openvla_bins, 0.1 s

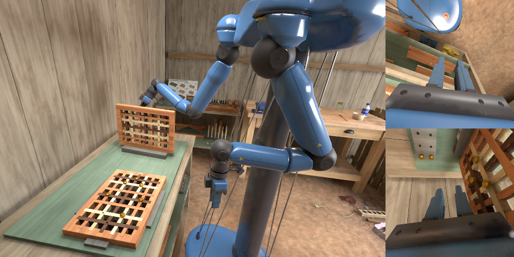R -361 -112 1266, -58 79 19, 19 36 -91, 25. L 83 279 724, -6 92 39, 11 39 -91, 24. Base. Camera 1472, 6 -92 -38

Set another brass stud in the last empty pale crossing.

120 141 139 130 131 127 69 128 128 128 128 128 128 65 128 128 128
